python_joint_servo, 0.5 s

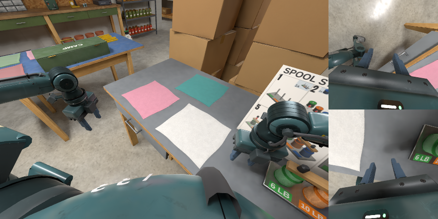R joints 88 50 -98 127 -98 83 78, 350 -164 873, 1 0 -100, 0 -100 0, 45. L joints 85 93 -95 122 84 -79 -56, 327 414 870, 2 0 -100, 100 9 2, 56. Torso joints 355. Base. Head 18 46. Camera 106 25 1284, 66 22 -72, 31 -95 0
right.servo_j([1.536, 0.865, -1.714, 2.218, -1.704, 1.443, 1.369])
right.gripper.move(0.045)
left.servo_j([1.477, 1.627, -1.662, 2.122, 1.469, -1.386, -0.973])
left.gripper.move(0.056)
torso.move(0.355)
base.move(0.000, 0.000, 0.000)
head.move(0.320, 0.799)

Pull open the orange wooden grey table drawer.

left.servo_j([1.415, 1.701, -1.726, 2.188, 1.342, -1.099, -1.043])
left.gripper.move(0.053)
